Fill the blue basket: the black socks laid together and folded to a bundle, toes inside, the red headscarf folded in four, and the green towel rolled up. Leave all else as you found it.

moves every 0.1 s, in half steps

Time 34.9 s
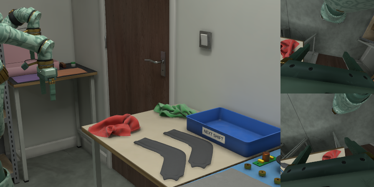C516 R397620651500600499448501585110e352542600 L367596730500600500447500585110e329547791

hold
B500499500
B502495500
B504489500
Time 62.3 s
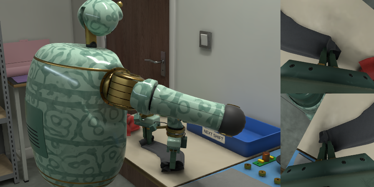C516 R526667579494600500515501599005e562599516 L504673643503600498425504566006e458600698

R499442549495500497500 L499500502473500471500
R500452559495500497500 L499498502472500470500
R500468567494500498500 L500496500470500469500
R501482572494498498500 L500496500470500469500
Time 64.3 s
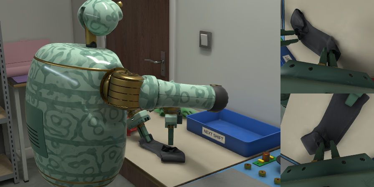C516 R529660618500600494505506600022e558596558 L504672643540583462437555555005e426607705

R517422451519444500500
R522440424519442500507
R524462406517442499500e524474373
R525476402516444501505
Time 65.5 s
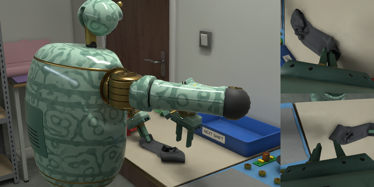C516 R537648585495598517435484574040e562584508 L504672643540584462437555555005e426607705

R506498487498500499507 L503476495505500503500
R516496472498500499519 L508452488512502510500
R524494456 L519428474519502519500
R530492446500500500512 L530420460524502525500
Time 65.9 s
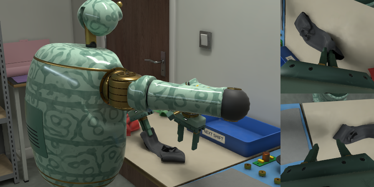C516 R540647579495599517435484574070e560583502 L506661640532590470433544560005e434603706

R532490442 L542424446528502527500
R531492441500500500513 L549440434528502527500
R531492441 L559462423528502527500
R532490440500500500512 L562482418528502527500
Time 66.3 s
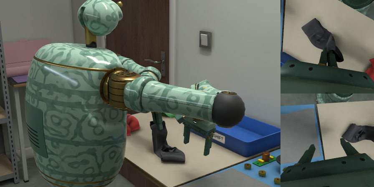C516 R547645567495598517435484574095e553582488 L518650626513598488428517567005e467592695

R533490441 L562508418527502524500
R530490443498500499509 L556530424527502524500
R526492448 L544550438524504522500
R524492456500500500505 L533558457521502518500
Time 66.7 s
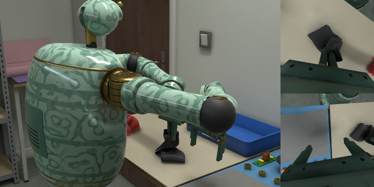C516 R553644555495598517435484574110e544581477 L529657612495600507428492569005e490588669

R520494465 L521556475516502512500
R515496474 L510544488511502509515
L502526497506502506500
R500498496
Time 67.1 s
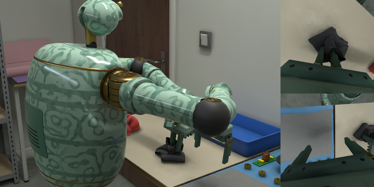C516 R555643551495598517434483574110e540581473 L531665609488598514430482569020e495591657

hold
L502500497
L514498483
L526496467e510508459
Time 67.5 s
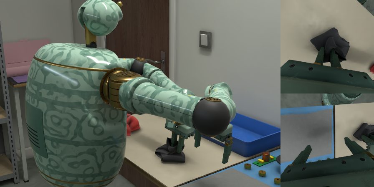C516 R555643551495598517435484574110e540581473 L533665607488598514430482569020e496591655

L533494459
R495498504498500499500 L532488461498500499503
R483496527496500500500 L517448478498500496500
R468494553494500498500 L500406500496498495503
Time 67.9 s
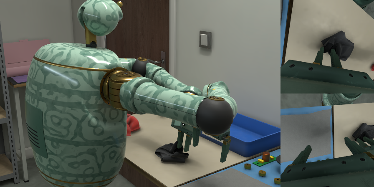C516 R553643554495599515435485574110e542581475 L538657601490599513429484569026e498590647

R457496575492500497500 L477396535494498494500
R454500582492500497500 L457414563493500496504
R454504587494500498500e566496601 L446440589493500496500e456470617
R455506585494500498500 L443462604493498496503e441484621
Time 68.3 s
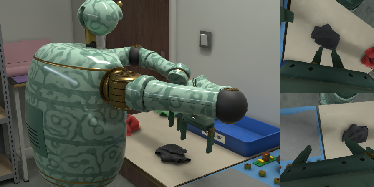C516 R545643571497600510434491575110e556580493 L529642614494599508429490569033e493579665

R455504585494500498500 L443480611495498497500e429492618
R455504585494500498500 L445488615495500497503e420494610
R455506585494500498500 L449496617495500497500e411498602
R456506583494500498500 L453500617495498497500
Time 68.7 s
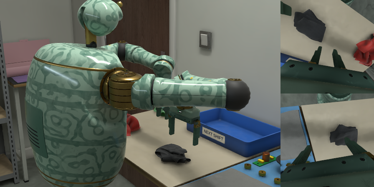C516 R536644589499600504435496576110e564581518 L519640638497600504428495569036e476578688

R460504577497500498500 L458502606495498497500
R465504566497500498500 L464504593498500496504
R473502549 L472504573499500497500
R479502536498500499500 L480502554498498499500
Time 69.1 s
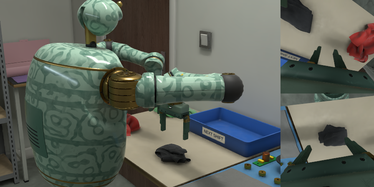C516 R530645601500600501435500576110e565581538 L512640655500600501427499569040e459577701

R488500519 L491500530
R496500507
hold
hold
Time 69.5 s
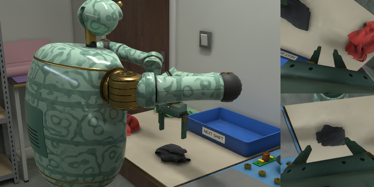C516 R529646603501600501435500576110e565582542 L511640658500600501427500568040e456577702

hold
hold
R500514504
R499530513
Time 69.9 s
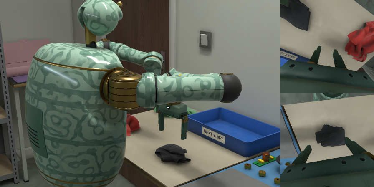C516 R529648604501600501435500576110e564582542 L511640658500600501427499568040e456577702

R496548521
R495558526
R495564526
R494566525
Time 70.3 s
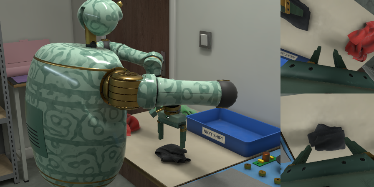C516 R528660609500600500435500576110e563589547 L511640658500600501427499568040e456577702

R493560519500500500500
R492552516
R492540512e491534511
R493530507
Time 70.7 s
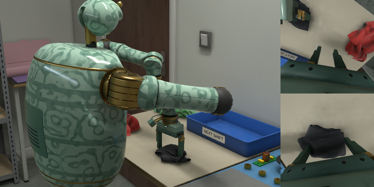C516 R527670612500600500435500576110e561596552 L511640658500600501427499568040e456577702

R496516502
hold
R497506501502500501490
R499506502502500501490
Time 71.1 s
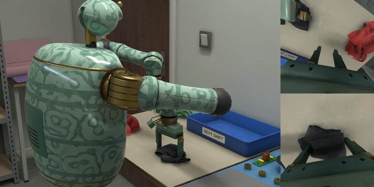C516 R527671612501600499435502576101e560597553 L511640658500600501427499568040e456577702

R500506500503500502490
R498506499503500502490
R497506501503500502490
R497506501502500504490
